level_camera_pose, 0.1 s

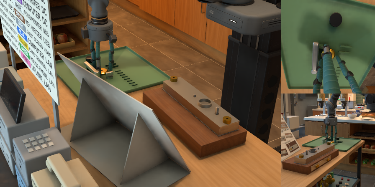R -154 725 1504, -1 100 0, 16 0 99, 61. Camera 1567, 0 49 87, 100 -1 0
R462681626499600500516500599061

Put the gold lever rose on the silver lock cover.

R462682626499600500516500599038
